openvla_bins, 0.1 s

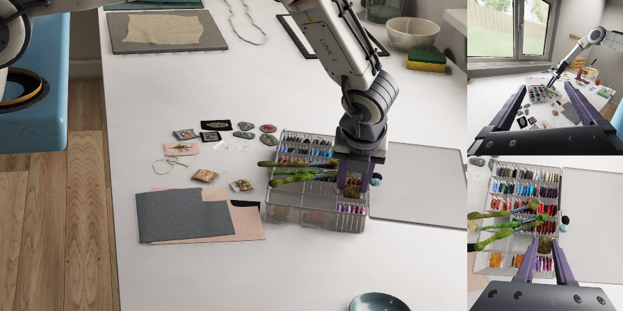R 204 48 1241, 4 55 83, 98 12 -12, 27. L -201 -354 1369, 87 33 -37, -45 21 -87, 80. Camera 708, 4 -87 -50

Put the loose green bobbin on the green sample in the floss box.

128 128 128 128 128 128 133 128 128 128 128 128 128 255
